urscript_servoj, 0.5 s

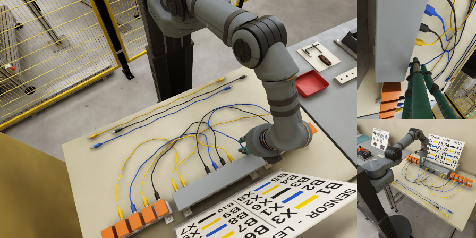R joints 18 -23 73 64 -17 68 16, 602 -4 934, -26 1 -97, -49 -86 13, 25. Torso joints 937. Base. Camera 729 -322 1683, -42 17 -89, 44 90 -4
servoj([0.3141, -0.4054, 1.2747, 1.1102, -0.2912, 1.1923, 0.2779])
rq_move(205)
set_torso([0.937])
set_base([0.000, 0.000, 0.0000])

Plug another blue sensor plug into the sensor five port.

servoj([0.3464, -0.4626, 1.1504, 1.2486, -0.3035, 1.1787, 0.2501])
